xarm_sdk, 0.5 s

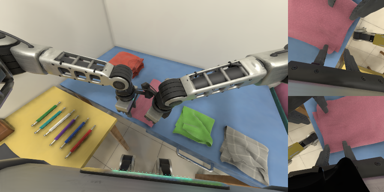R 320 -10 825, 16 21 -97, 87 -49 4, 36. L 337 85 821, 2 -4 -100, -97 23 -3, 43. Base. Head 5 52. Camera 115 7 1225, 61 5 -79, 9 -100 0
right.set_servo_cartesian([320.2, -10.5, 825.3, 177.7, -14.9, 61.5])
right.set_gripper_position(275)
left.set_servo_cartesian([336.6, 84.7, 821.3, -178.0, -2.1, -103.5])
left.set_gripper_position(334)
base.move(0.0, 0.0, 0.0)
head.move(5.0, 52.0)

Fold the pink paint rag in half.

right.set_servo_cartesian([295.3, -3.5, 817.4, 177.5, -14.2, 68.7])
left.set_servo_cartesian([334.5, 80.7, 816.0, -177.5, -1.1, -112.0])
base.move(-0.2, -0.1, 0.0)
